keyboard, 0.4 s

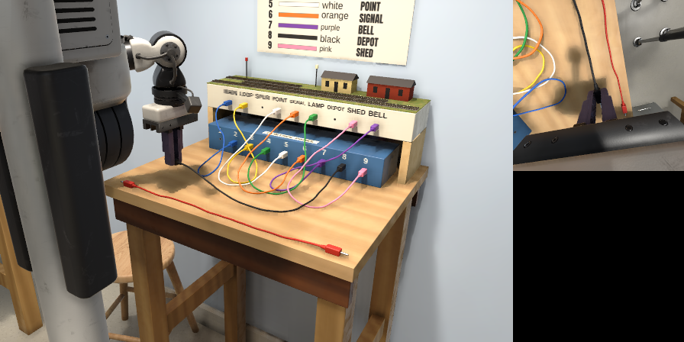R -174 334 873, -1 100 0, -58 0 -82, 11. Base. Camera 407, 0 38 92, 100 -1 0

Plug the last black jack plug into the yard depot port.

> d59 r35 w11 e17 x11
